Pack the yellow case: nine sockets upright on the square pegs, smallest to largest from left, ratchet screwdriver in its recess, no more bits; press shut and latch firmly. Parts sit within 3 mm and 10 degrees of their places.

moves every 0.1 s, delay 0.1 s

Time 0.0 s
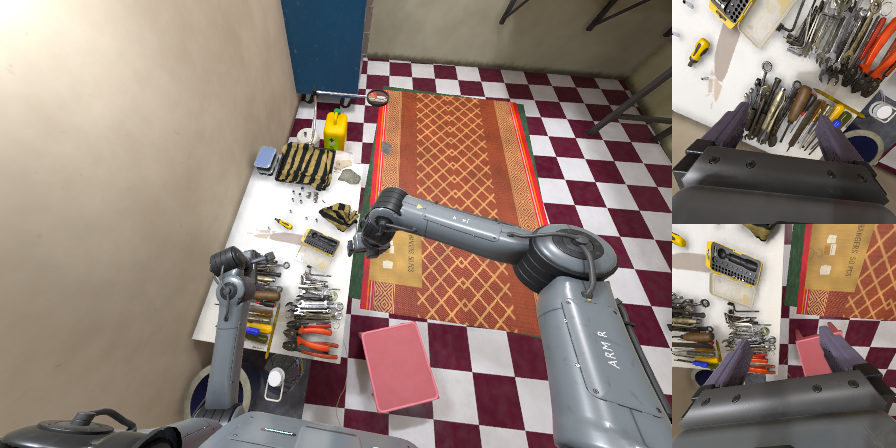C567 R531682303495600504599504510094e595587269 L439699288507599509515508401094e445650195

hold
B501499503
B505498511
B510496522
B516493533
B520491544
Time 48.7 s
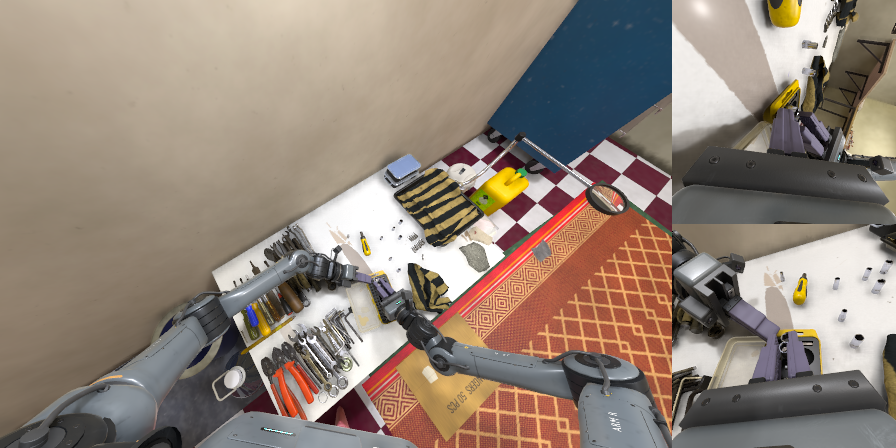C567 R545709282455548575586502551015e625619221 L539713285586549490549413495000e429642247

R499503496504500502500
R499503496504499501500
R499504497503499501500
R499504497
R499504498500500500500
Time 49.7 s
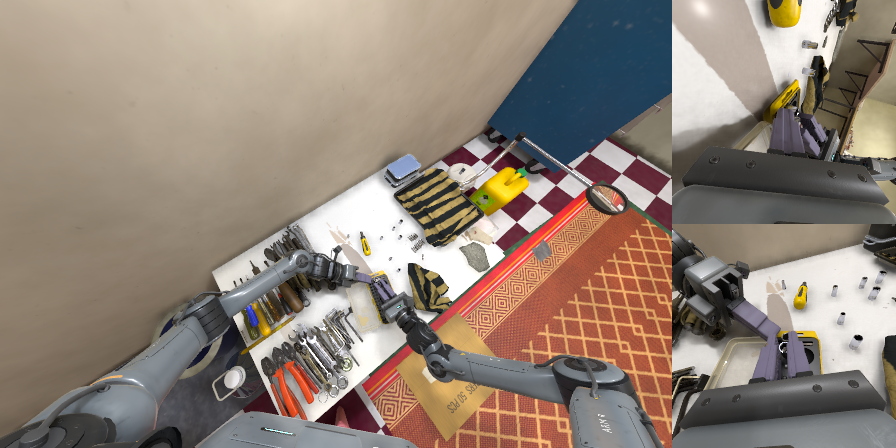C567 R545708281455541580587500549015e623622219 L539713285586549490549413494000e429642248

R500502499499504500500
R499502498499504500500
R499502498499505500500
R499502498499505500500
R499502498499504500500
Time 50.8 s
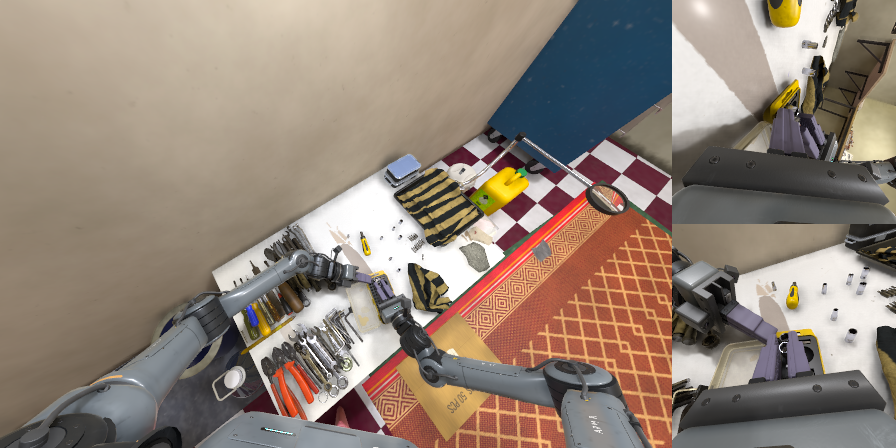C567 R545708281462541583591500541015e621625217 L539713285586549490549413494000e429642248

R498501498499494499500
R498501498499495499500
R499501498500496500500
hold
hold
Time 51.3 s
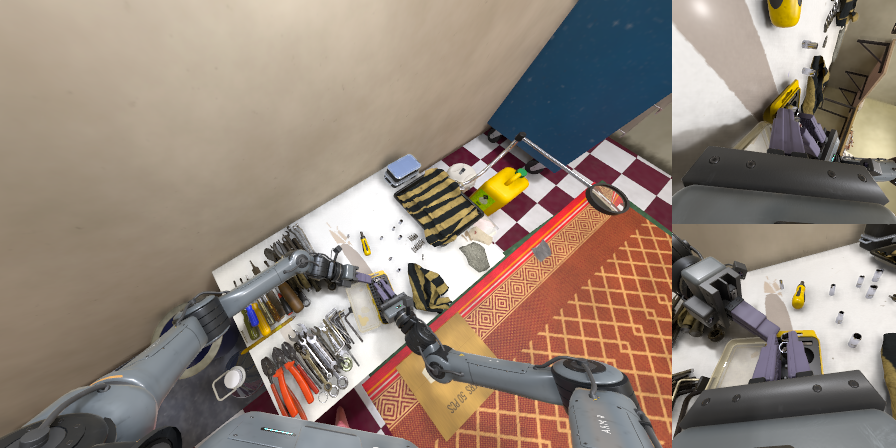C567 R545708281456541580587500548015e623623218 L539713285586549490549413494000e429642248

hold
R499502499
R499503499
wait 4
R498503499
R499503500
hold
R500502500
R500502499
hold
R500503498
hold
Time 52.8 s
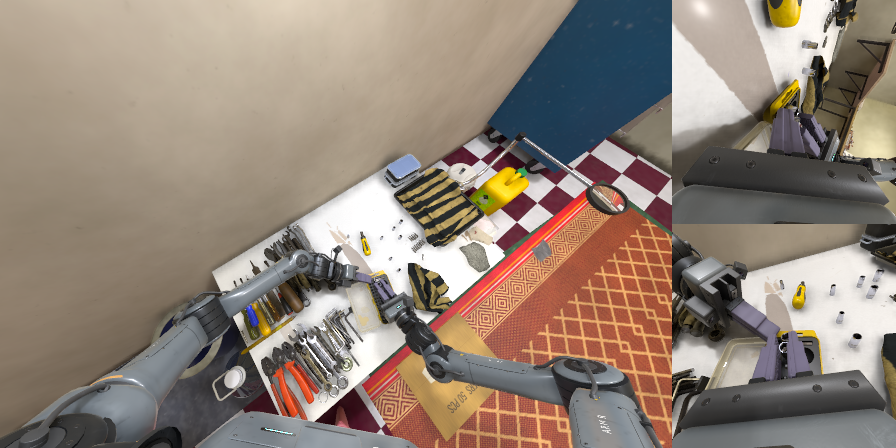C567 R545708281456541580587500548015e623623218 L539713285586549490549413494000e429642248

R499503497
R498503498
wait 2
R497503498
R496503499
R497503500
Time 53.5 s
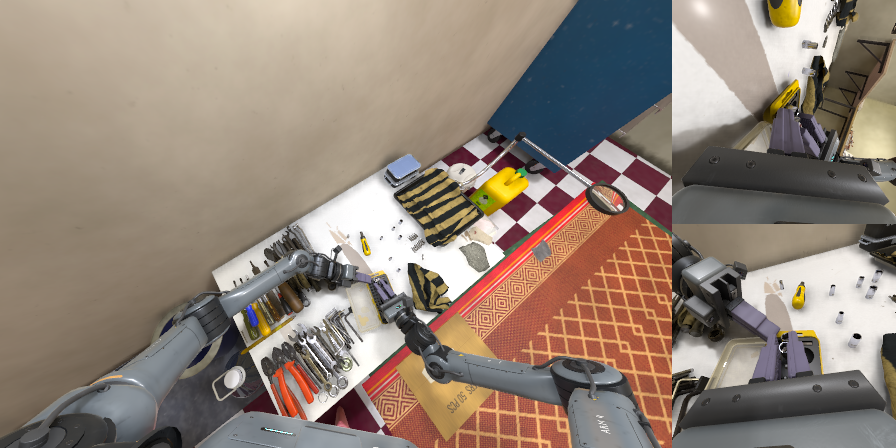C567 R545708281456541580588499548015e622623218 L539713285586549490549413495000e429642248

hold
R497503501
R498502502
hold
R499502501
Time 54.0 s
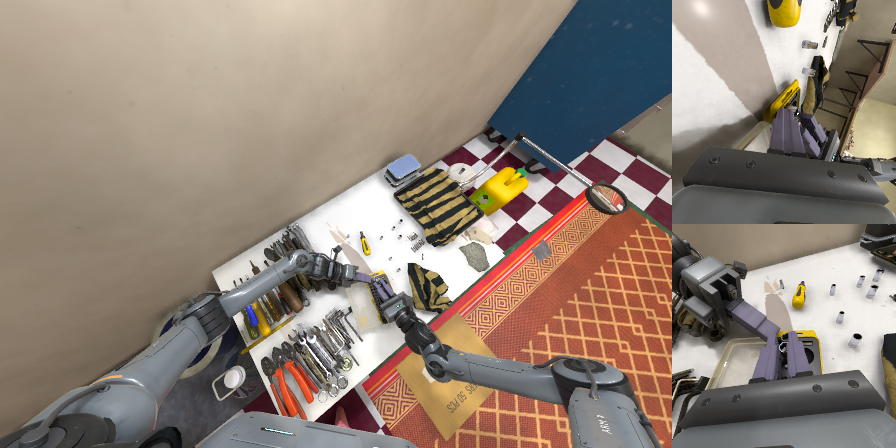C567 R545708282456542580587500548015e622623218 L539713285586549490549413494000e429642248

R500502501
R501502501
R502502501
R502502500
R502502498
R502503498
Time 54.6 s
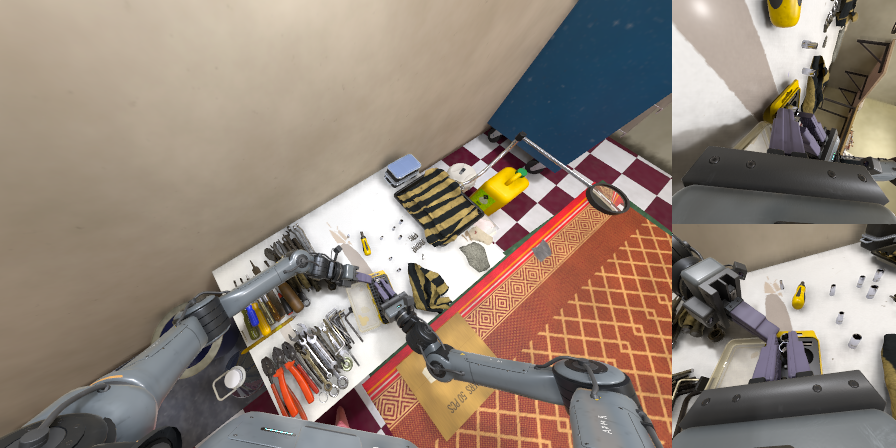C567 R546708282456541580587500549015e623622218 L539713285586549490549413494000e429642248

R502503497
R501503495
R500503495
hold
R499504498
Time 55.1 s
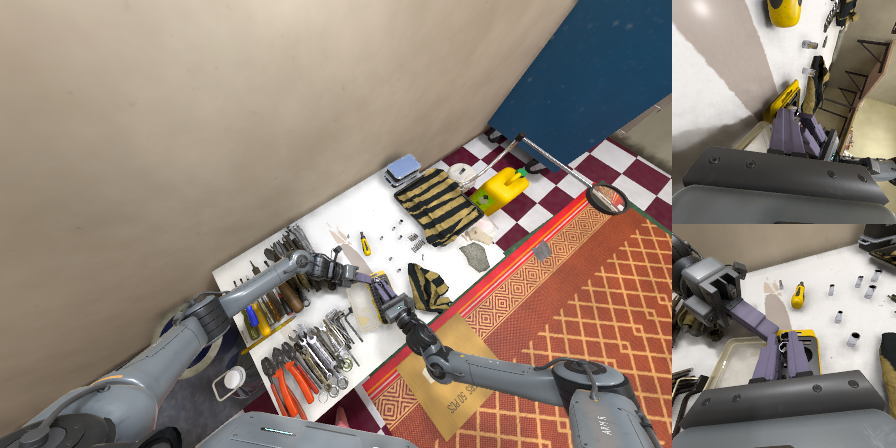C567 R546709281456541580588500548015e623623218 L539713285586549490549413495000e429642247

hold
R500505498
R500504498499501499500
R499504498
R498504497
R496503497
R495503497
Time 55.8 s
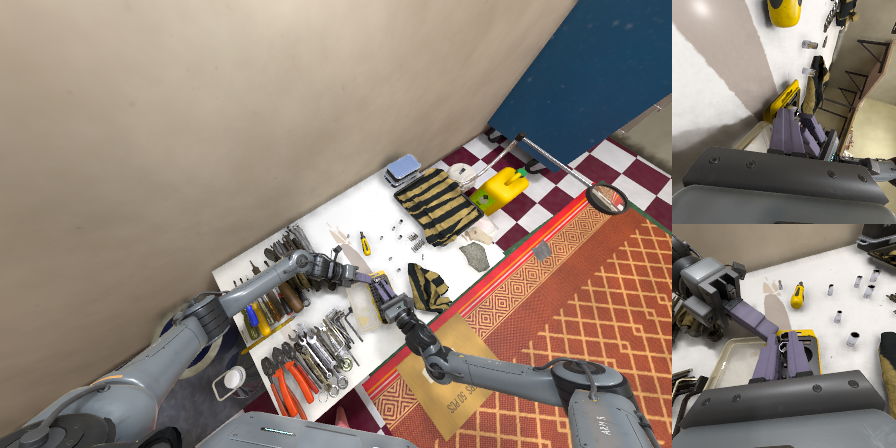C567 R546709281457541581588500547015e622623217 L539713285586549490549413495000e429642247

R494503497
R493503497
R492503497
R493503498
R493503499
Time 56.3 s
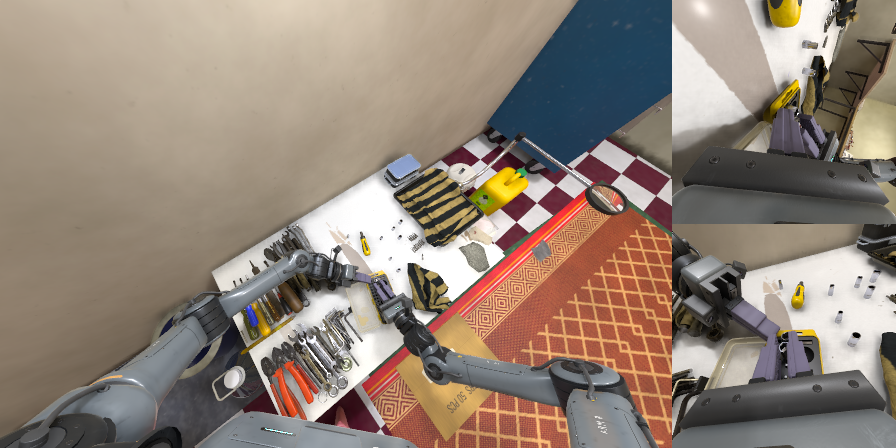C567 R545709281458541581588498547015e622624218 L538713285586550490549413495000e429642248

R492503500
R492503501
R492503502499499502500
hold
R494500499500500502500
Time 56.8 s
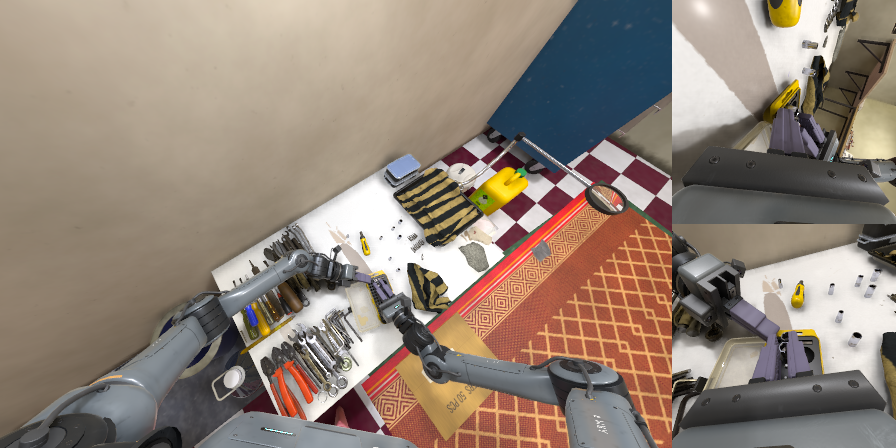C567 R545709282458542580588499547015e621624218 L538713285586550490549413495000e429642248

R496501499500501501500
R497502498499501500500
R497502498499500499500
R497503498
R498503498499500499500
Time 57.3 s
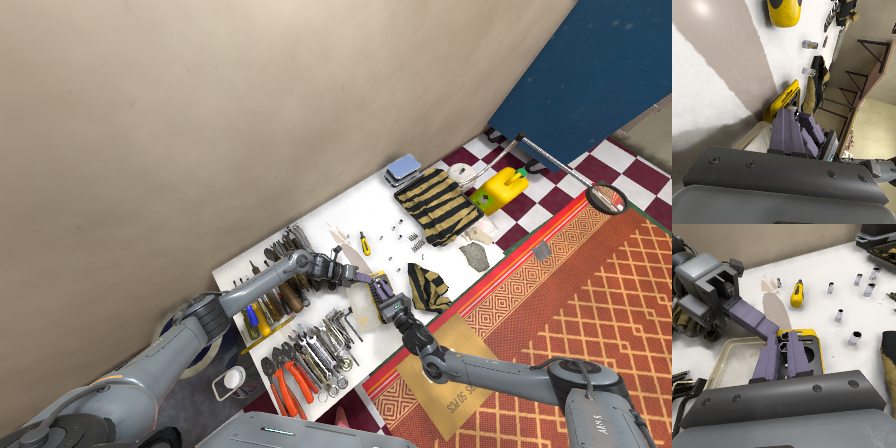C567 R545709281459543581589498546015e621624218 L539713285586550490549413494000e429642248

R499503498
R499503498
R499503498
R499503498
R499504498
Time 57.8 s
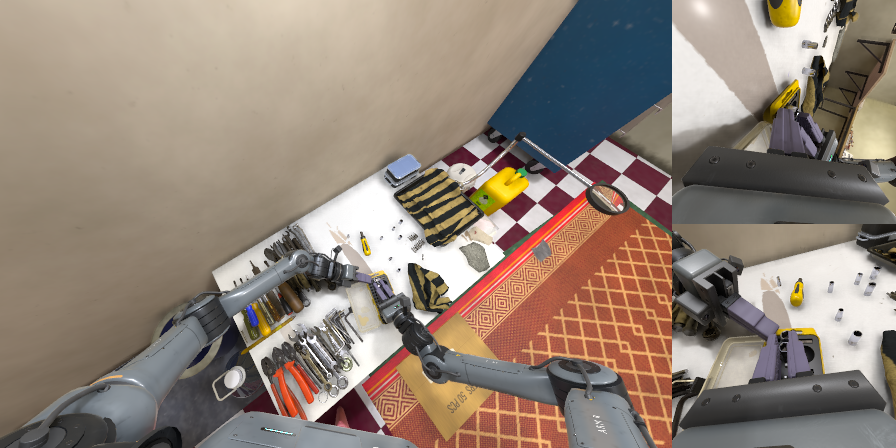C567 R545710281460543581589498546015e621624218 L539713285586549490549413494000e429642248

hold
R499503498
R499503498500501499500
R499504499
R499500499500500500500 L499500499500500500500
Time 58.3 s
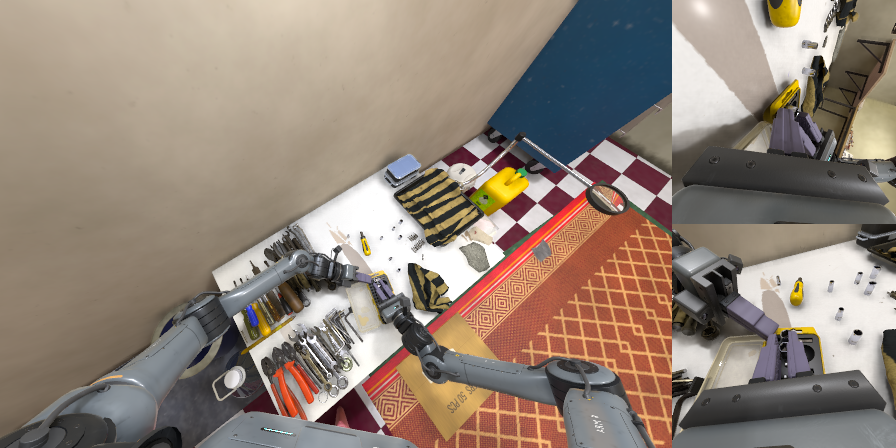C567 R545710281460543581589497545015e621625217 L539713285586549490549413494000e429642248

hold
L499501499
hold
hold
R500500500500500500510
R500500500500500500507
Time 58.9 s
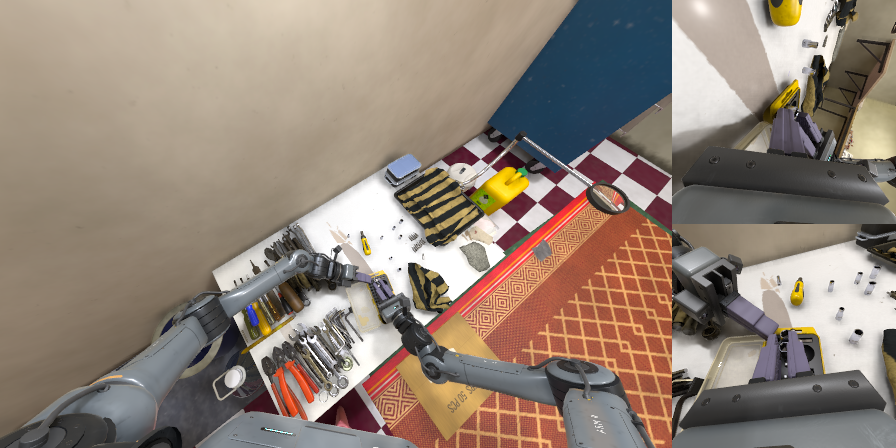C567 R545710281460543581589497545015e621625218 L539713285586549490549413494000e429642248

hold
hold
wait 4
R500501500
R501501501
hold
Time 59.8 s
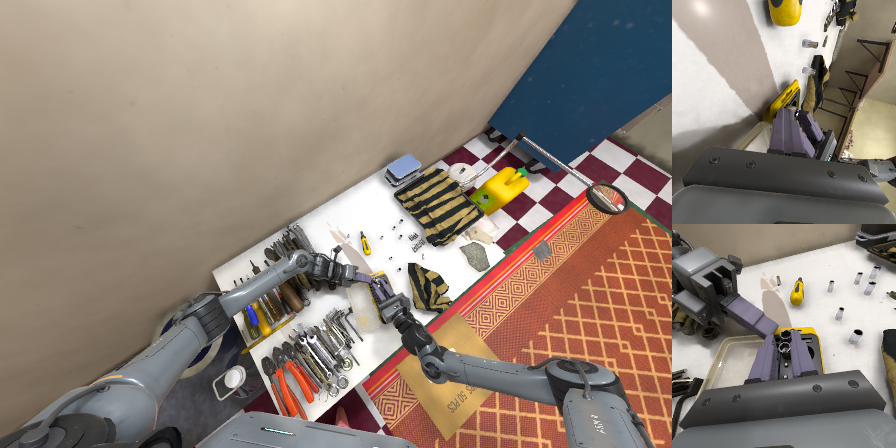C567 R545710281460543581589497545022e621625218 L539713285586549490549413495000e429642248

hold
R500498500500500500504
R500487500 L499502499
R502476503 L499504498
R508475516498501499500 L498506498
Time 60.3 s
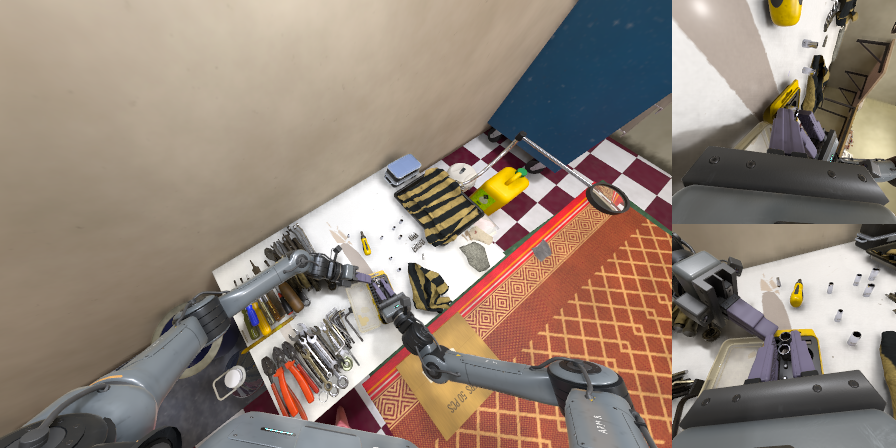C567 R545707282460543581589497545022e624621218 L539713285587549490549413494000e429642248

R513480530496502499500 L497508497
R517490540495502499500
R520499544494503498500e504483519
R521503545493503498500
R520503545493503498500
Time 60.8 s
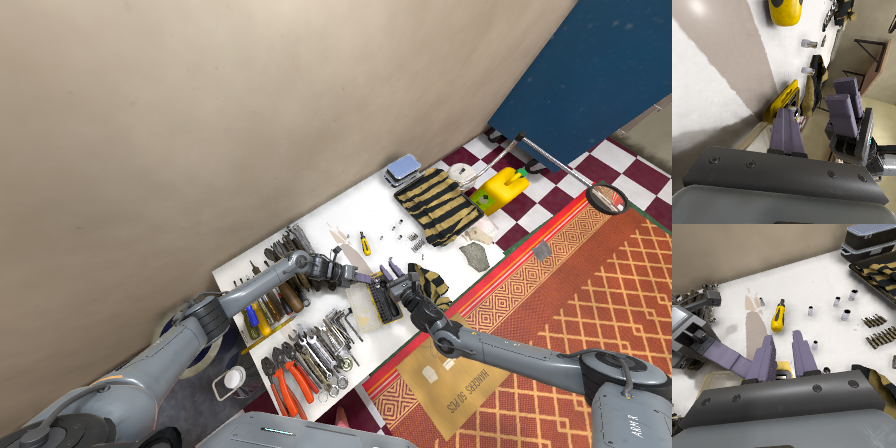C567 R554700301465551579591498542026e628612226 L538713285587548490547412495000e429642247

R520503544493503498500
R520503545493503498500
R521503545493503498500
R521503545493503497500
R520503544493503497500
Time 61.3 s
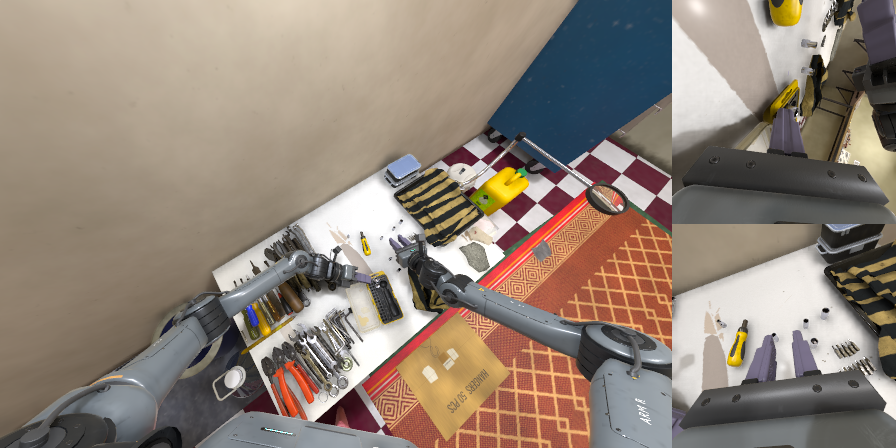C567 R565702327471562573593500537026e624608236 L538713285587548490547412495000e429642247

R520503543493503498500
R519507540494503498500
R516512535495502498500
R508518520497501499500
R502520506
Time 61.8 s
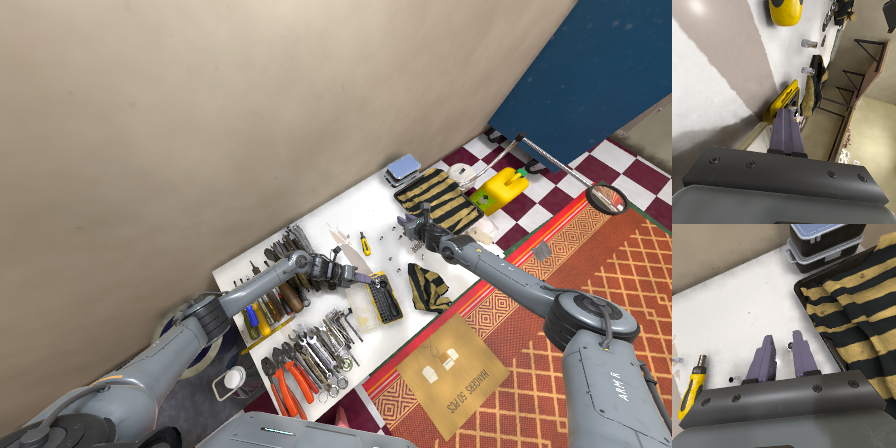C567 R575706349477570567595500532026e612609248 L538713285587548490547412495000e429642247

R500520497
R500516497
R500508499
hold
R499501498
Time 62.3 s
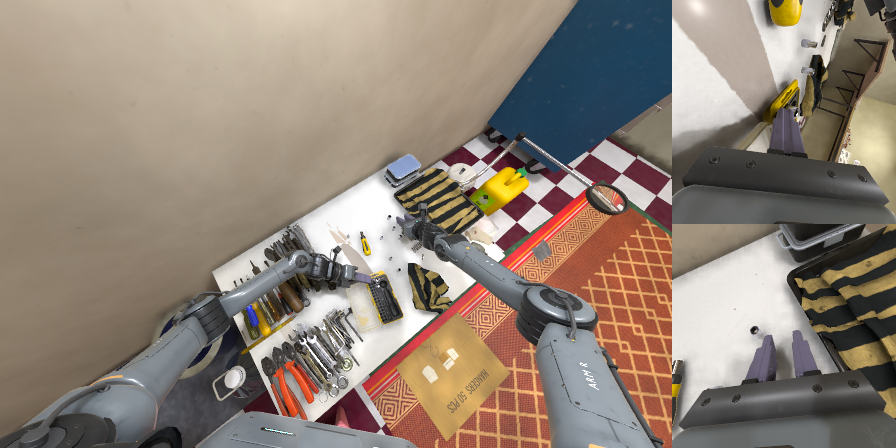C567 R575714349477570567595500532026e607613249 L538713285587548490547412495000e429642247

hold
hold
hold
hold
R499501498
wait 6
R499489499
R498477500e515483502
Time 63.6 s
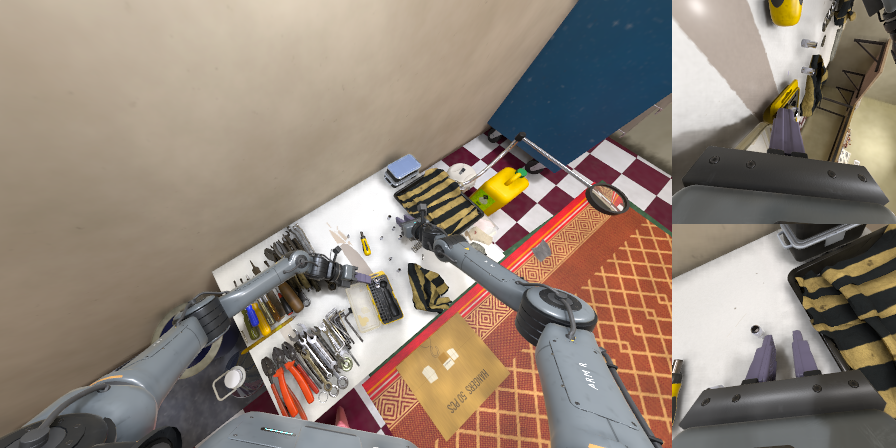C567 R575712349477570567595500532026e609612249 L538713285587548490547412495000e429642247

R489474504
R478480508
R470495510
R472509510
R483516505
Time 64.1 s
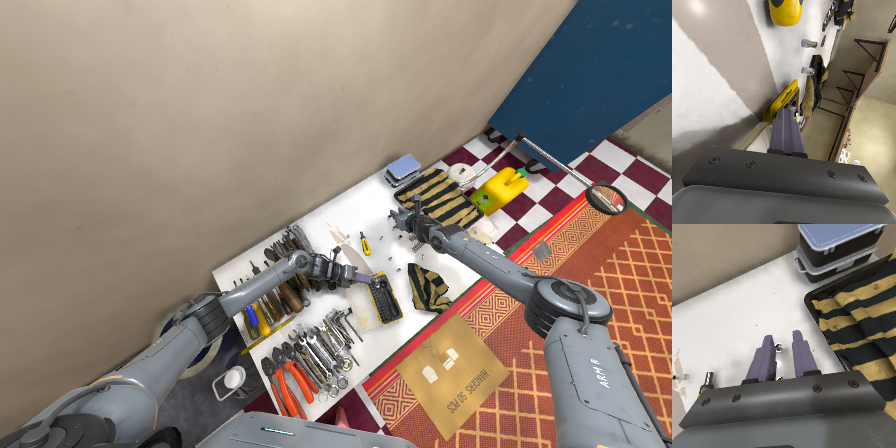C567 R564706354477570567595500532026e606610253 L538713285587548490547412495000e429642247

R495514500
R500509497
R500503498
hold
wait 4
R500506499
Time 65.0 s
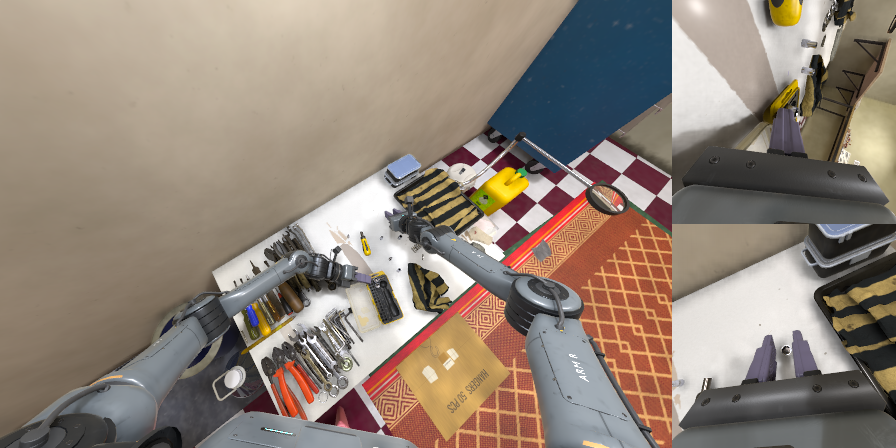C567 R563710354477570567595500532026e602612254 L538713285587548490547412495000e429642247

R500510499
R499511498499500500500
R499509498
hold
hold
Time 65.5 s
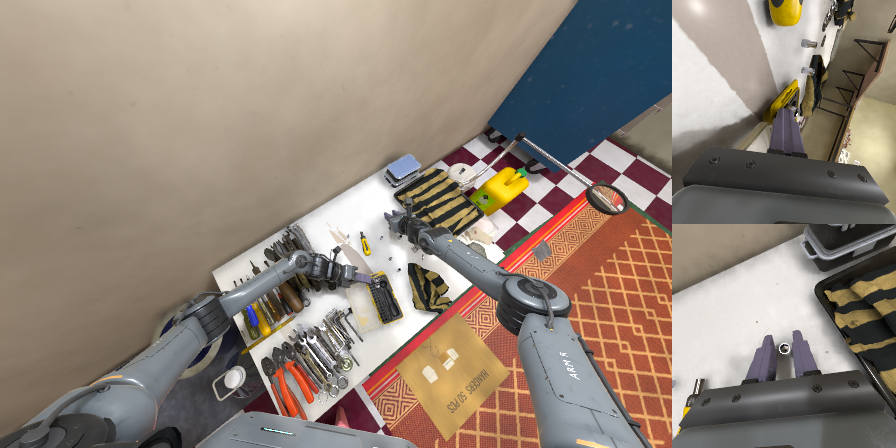C567 R563714354477571567595500532026e599614254 L538713285587548490547412495000e429642247

hold
hold
R499501499500500500474
hold
hold
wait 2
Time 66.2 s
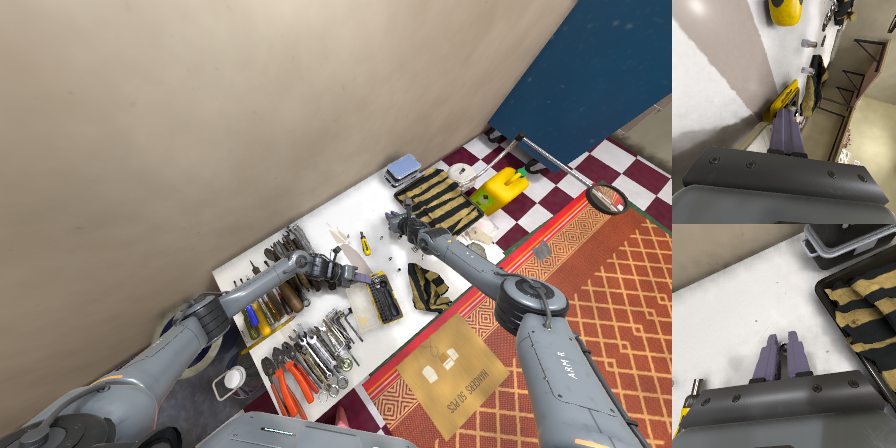C567 R563714354477571567595500532014e599615254 L538713285587548490547412495000e429642247

hold
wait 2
R500486499
R498471497
R493466486
R485468473
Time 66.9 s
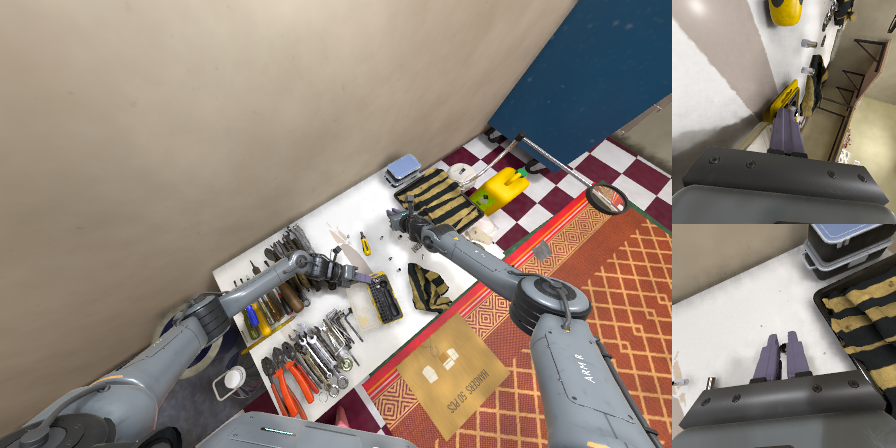C567 R562704352478571567595500532014e608608252 L538713285587548490547412495000e429642247

R478475463
R474482458
R472485455
R473485454
R473486455e511496491
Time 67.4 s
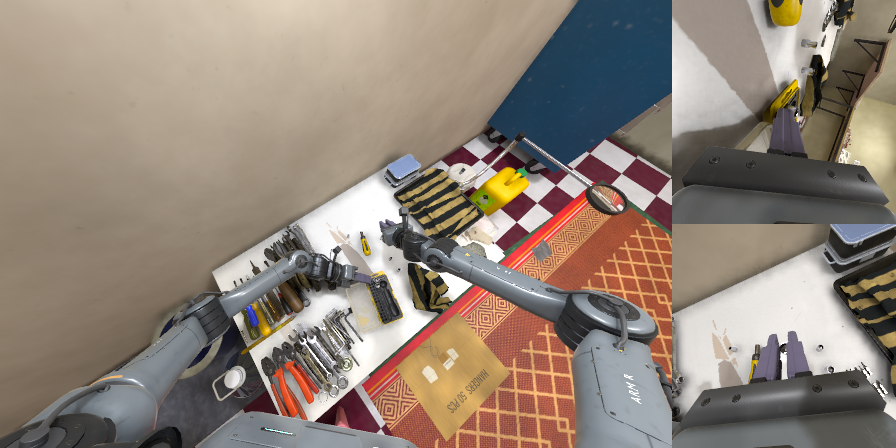C567 R549692330478571567595500532014e620604244 L538713285587548490547412495000e429642247

R473486455
R473485456
R473485455
R474485456
R475486458
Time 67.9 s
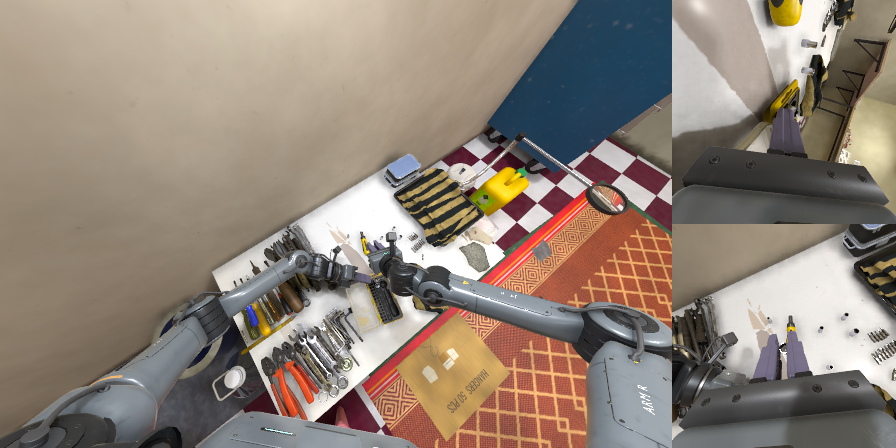C567 R535683306477571567595500532014e623604240 L538713285587548490547412495000e429642247

R479489466
R484492475
R492496487
R497499495
hold
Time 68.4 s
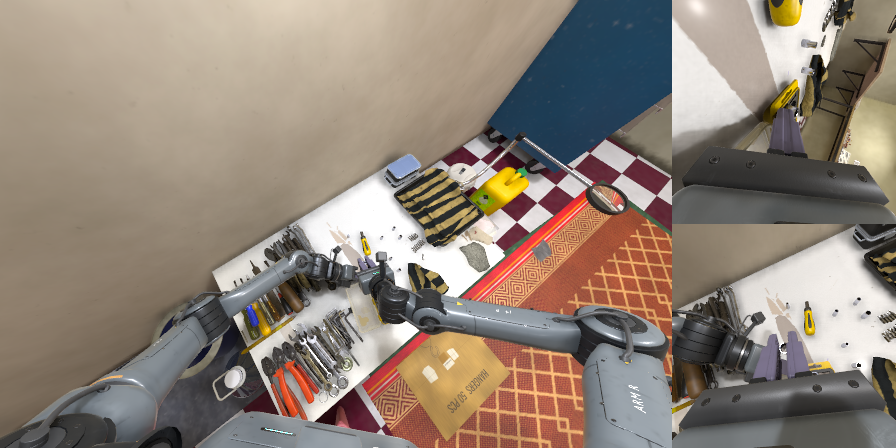C567 R529680294477571567595500532014e623606240 L538713285587548490547412495000e429642247

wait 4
R509507493500506501500
R519513486500512503500
R524517481500515504500e500506495
R526517481501517504500
R527518482501518504500
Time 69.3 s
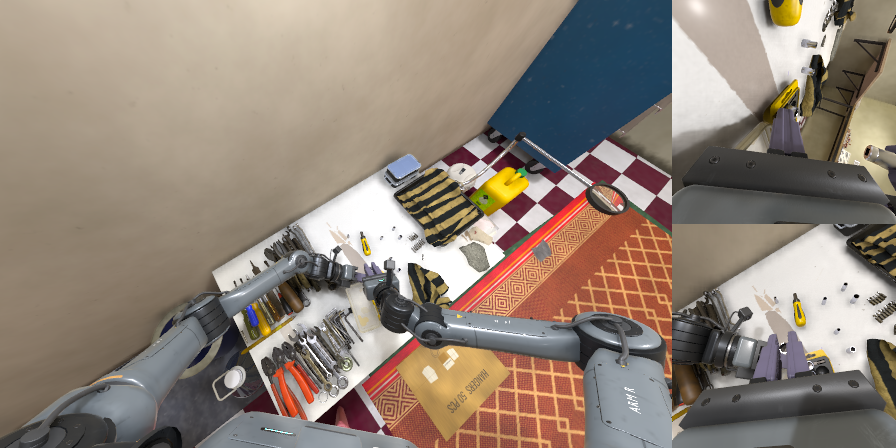C567 R537685289486570570599505515014e623609237 L538713285587548490547412495000e429642247

R527518481501517504500e494518489
R527518480501517504500e495524479
R527518479501518504500e496527473
R527518480501518504500e496524473
R526518481501517504500e497521472
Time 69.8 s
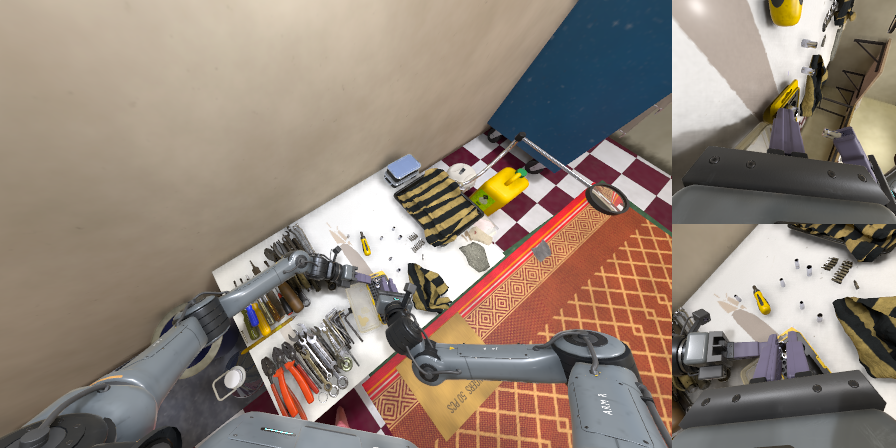C567 R552695278504569572598513482014e621620226 L538713285587548490547412495000e429642247

R522515484501514503500e498517473
R516511487500510502500e499512477
R508506493500506501500e499507487
hold
hold
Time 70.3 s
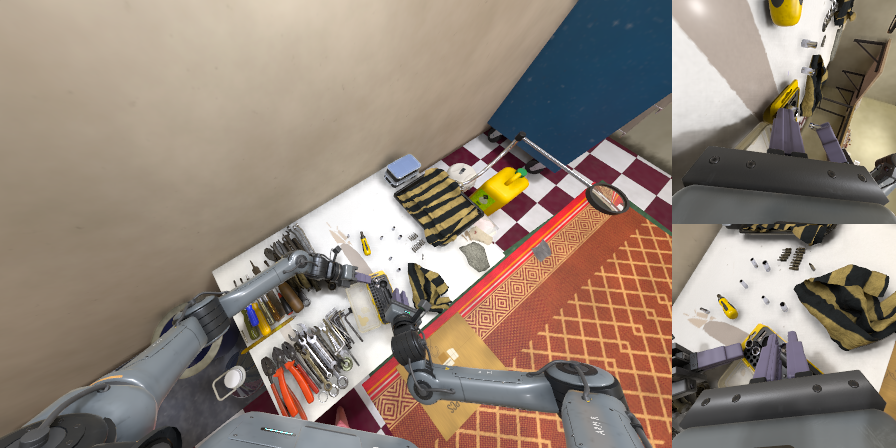C567 R561701272515569571592517464014e620626216 L538713285587548490547412495000e429642247

hold
hold
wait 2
R492502502
R484505505
R477506507500499501500
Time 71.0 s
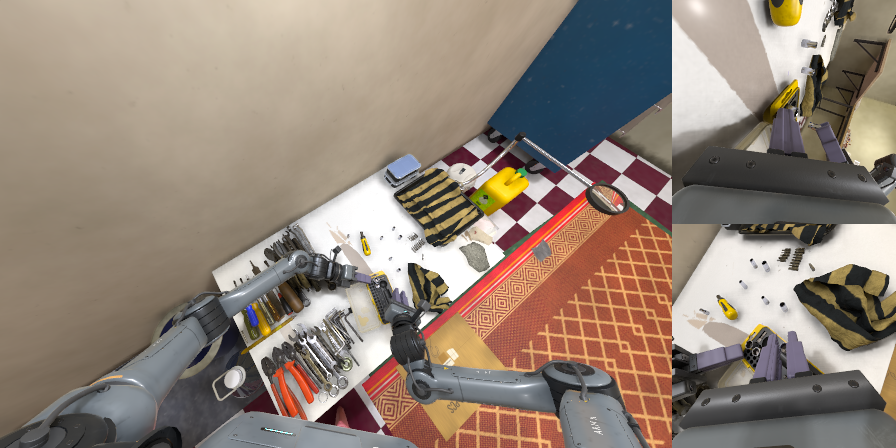C567 R559701273515569571592517464014e617628218 L538713285587548490547412495000e429642247

R476507508
R480510507
R485512505
R491512502
R496511500
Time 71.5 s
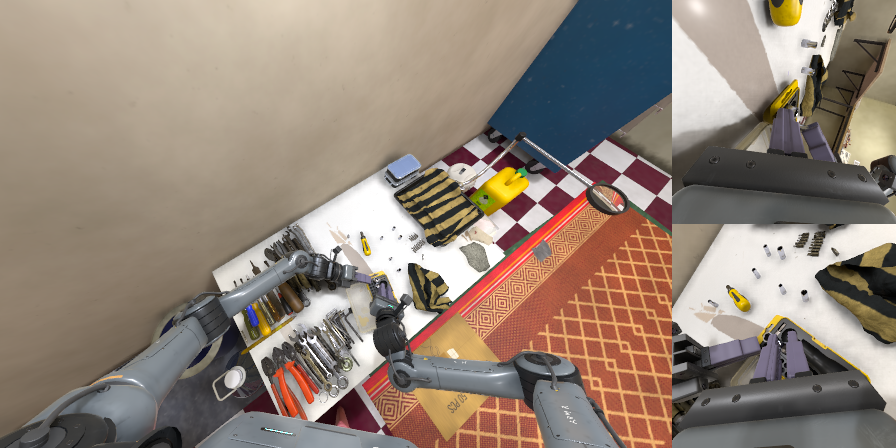C567 R549706277514569571592518465014e610633220 L538713285587548490547412495000e429642247

R499508498
R500504498
R501502498
R502501498500500499500
R498502499499500498500
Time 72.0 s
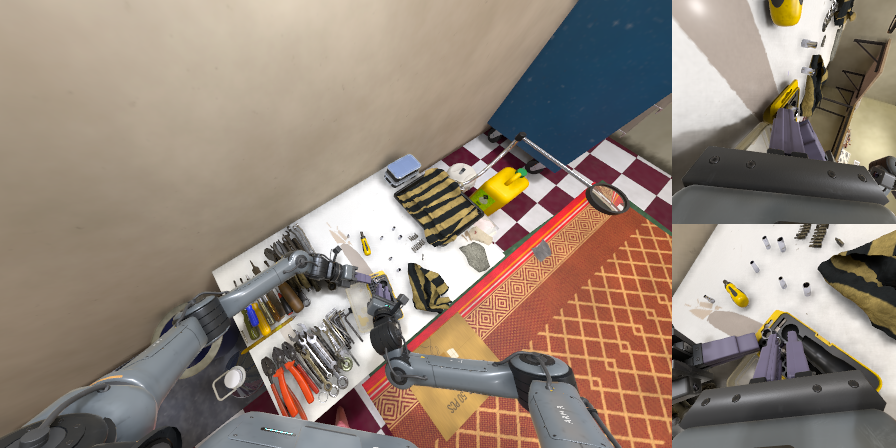C567 R549709277514569571592518465014e609633219 L538713285587548490547412495000e429642247

R495502501498500496500
R493503502495500491500
R493503502494500488500
R494504501495499492500
R498505499498500497500
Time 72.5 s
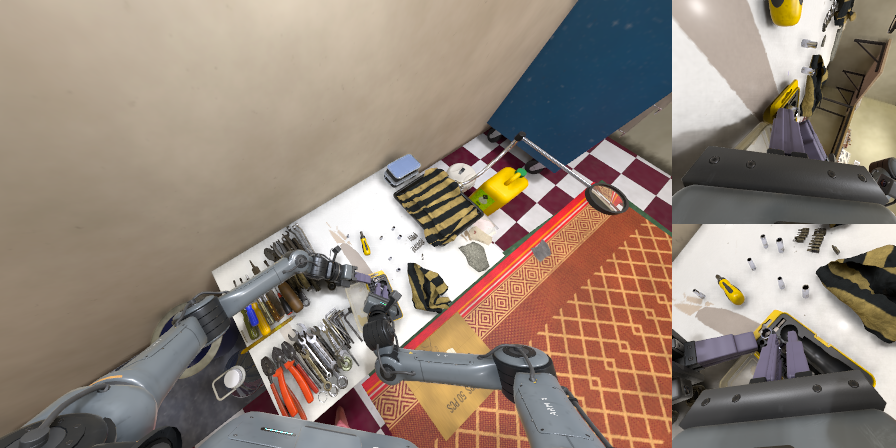C567 R548710278525571566593501464014e601637225 L538713285587548490547412495000e429642247

hold
hold
hold
R499500499
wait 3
R499500499500500500510
R499500499500500500507
hold
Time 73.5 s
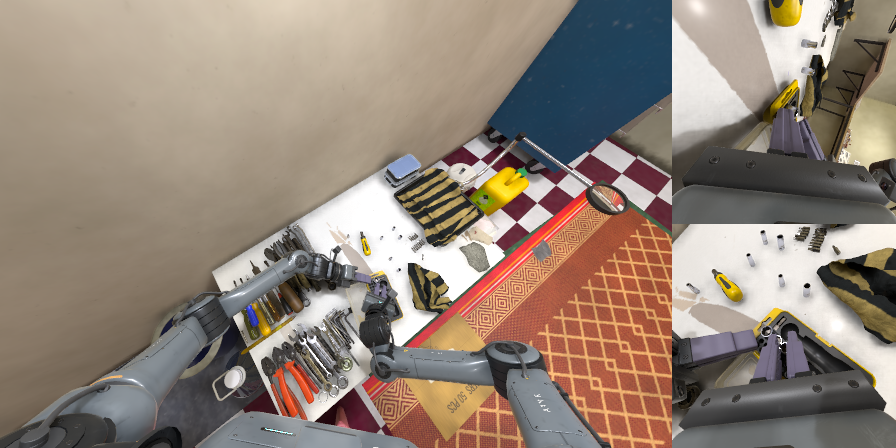C567 R548711278526571566593500464014e600637225 L538713285587548490547412495000e429642247

hold
hold
hold
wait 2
R501488502500499500504
R503477507500497500500
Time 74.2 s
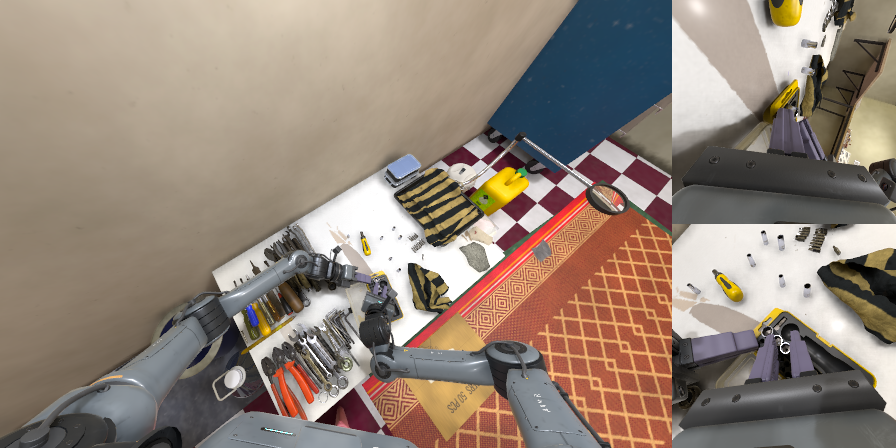C567 R547710278525571566593500464021e601636226 L538713285587548490547412495000e429642247

R507482517500493500500
R512493526500490500500e536485483
R515498529500489500500e534489470
R517500533500486500500e530488470
R518500539500484501500e528484481
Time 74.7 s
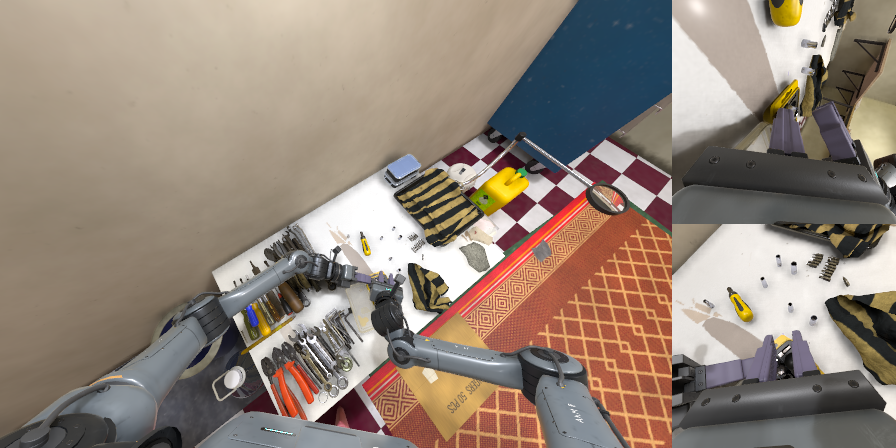C567 R553703291515571569598500479025e616629218 L538713285587548490547412495000e429642247

R521501544500483501500
R522501545500481500500
R523501545499481500500
R523501545499482501500
R523503544499482501500
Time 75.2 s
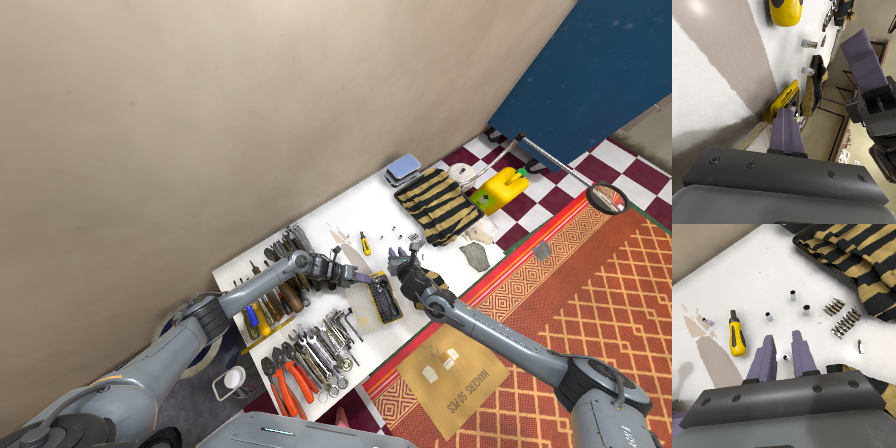C567 R565703316492570571599499512025e624620221 L538713285587548490547412495000e429642247

R521506541499483500500
R514513528500488500500
R505521511
R500523500
R499519498
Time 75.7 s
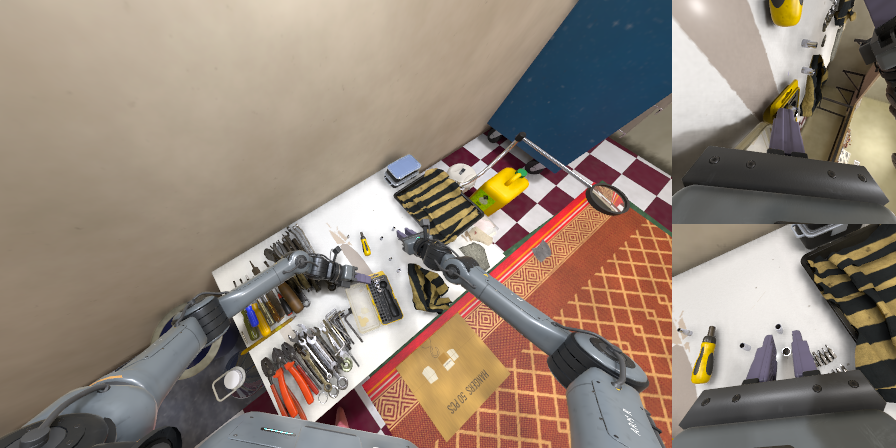C567 R572710331477571567595500533025e619620229 L538713285587548490547412495000e429642247

R500511499500500500500
R499505498
hold
R500501498
hold
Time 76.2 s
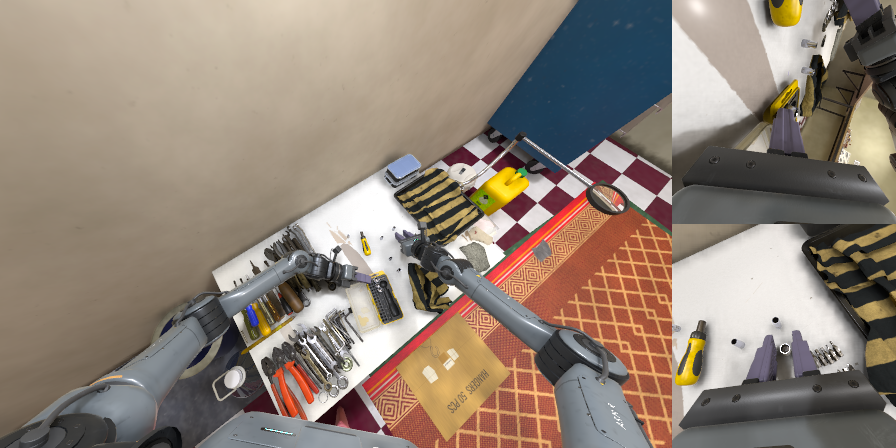C567 R572713332477570567595500533025e618621230 L538713285587548490547412495000e429642247

hold
hold
hold
R499500499500500500475
hold
hold
R500501498
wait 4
R499486498
